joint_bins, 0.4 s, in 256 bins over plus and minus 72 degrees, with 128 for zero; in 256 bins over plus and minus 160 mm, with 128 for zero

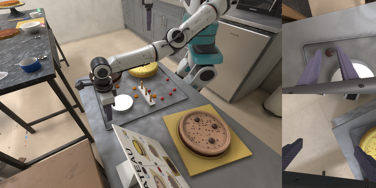R joints 95 16 -79 105 -82 100 -90, 373 -15 218, 0 0 -100, 0 100 0, 128. L joints 64 46 -34 26 -130 82 2, 542 626 30, 11 6 -99, 50 -87 0, 38. Torso joints 356. Base. Camera 332 985 545, 9 -70 -71, -100 -8 -5

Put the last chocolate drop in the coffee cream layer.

128 128 128 128 128 128 128 255 128 127 128 125 128 125 127 75 128 128 128 128
